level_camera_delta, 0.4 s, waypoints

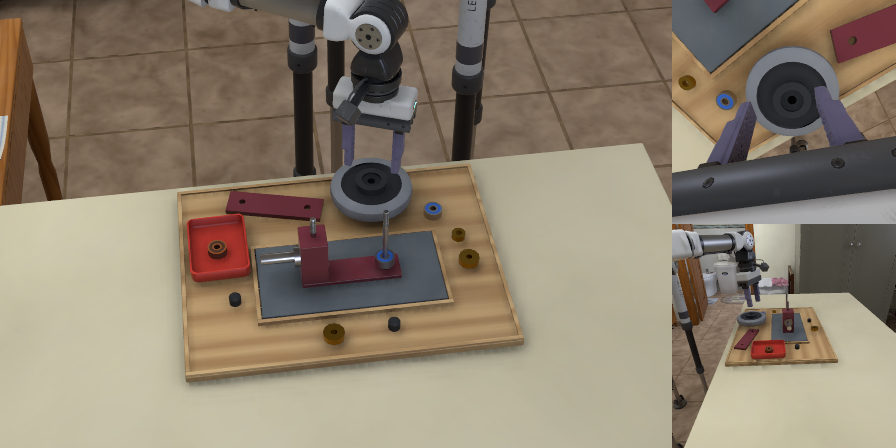R 41 1117 1187, -3 99 -11, -97 0 26, 58. Base. Camera 1227, -1 73 69, 100 1 0

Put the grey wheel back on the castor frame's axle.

R499516517513500497500 B500500500
